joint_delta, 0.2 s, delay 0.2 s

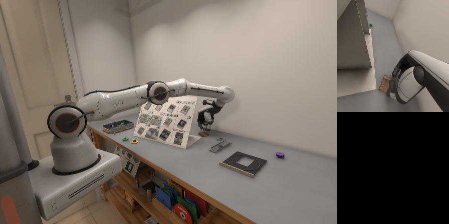R joints 31 74 29 10 99 -117, 755 -241 29, -10 12 -99, 62 78 3, 4, tips 24 48 155, 25 85 157, 9 62 105, -14 57 94, -30 55 85. Torso joints 485. Base. Camera -239 -644 419, 81 54 -23, 54 -84 -7

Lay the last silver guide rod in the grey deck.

R497514483499504500499t500500500i501500500m500500500r500500500l500500500 B500500500
